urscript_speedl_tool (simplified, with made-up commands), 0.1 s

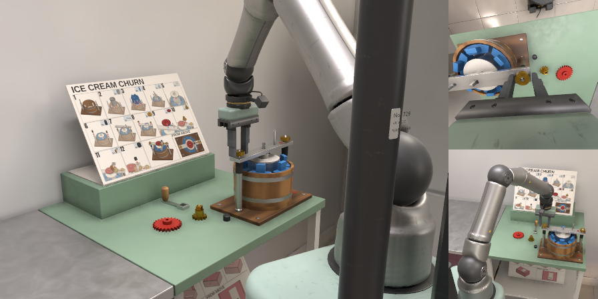R 37 324 1141, 0 100 0, -71 0 -71, 36. Base. Camera 512, 0 27 96, 100 1 0

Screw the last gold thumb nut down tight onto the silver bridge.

speedl(in_tool([0.005, 0.003, 0.007, 0.00, 0.00, -1.92]), a=5)
rq_move(158)
set_base([0.000, 0.000, 0.00])
